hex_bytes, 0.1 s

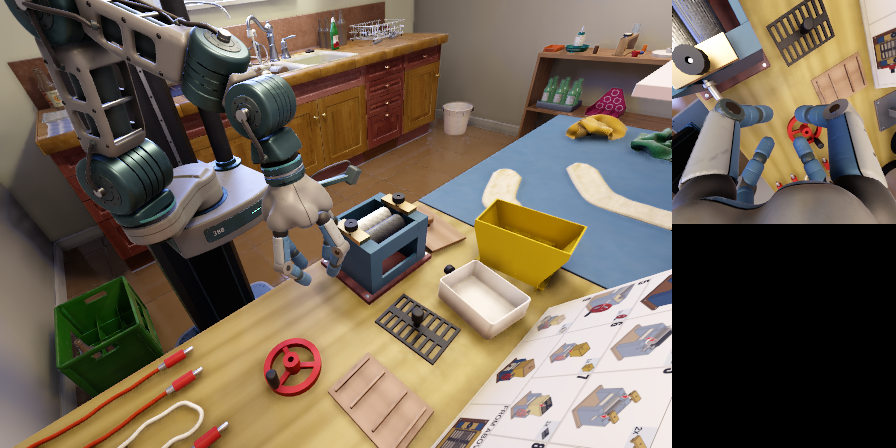R -71 370 387, 14 98 -12, -54 -3 -84, 46, tips 0 -33 157, 32 0 157, 0 32 158, -33 0 158. Base. Camera 524, -6 60 80, 100 10 0

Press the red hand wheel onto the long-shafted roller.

7EE86C8438097DF711B69800800800800800800800800800800800800800800800
